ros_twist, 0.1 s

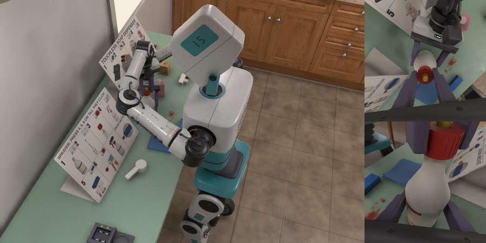R 409 -103 56, -33 75 -57, 91 41 0, 74. L 416 -120 195, 0 0 -100, -62 -79 0, 36. Base. Camera -166 994 1457, 22 -61 -76, -93 -37 3

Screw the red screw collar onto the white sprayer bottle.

right_twist: {linear: {x: 0.000, y: 0.000, z: 0.000}, angular: {x: 0.00, y: 0.00, z: 0.00}}
right_gripper: {position: 0.064}
left_twist: {linear: {x: 0.000, y: 0.002, z: -0.004}, angular: {x: 0.00, y: 0.00, z: -2.04}}
left_gripper: {position: 0.000}
cmd_vel: {linear: {x: 0.000, y: 0.000}, angular: {z: 0.00}}
